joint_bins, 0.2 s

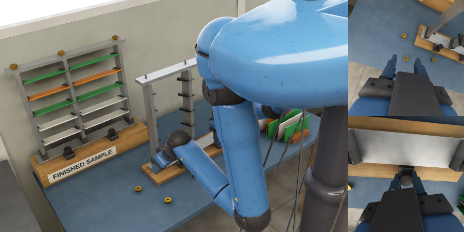R joints -2 26 54 0 -79 -13, 583 -201 57, 2 0 -100, 25 -97 0, 32. L joints 3 -22 133 0 -76 7, 417 232 232, 58 3 -81, 15 -99 7, 48. Torso joints 679. Base. Camera -483 733 1074, 72 -46 -52, -58 -81 -7

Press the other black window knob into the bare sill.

128 126 131 128 127 128 61 128 128 128 128 128 128 131 128 128 128 128
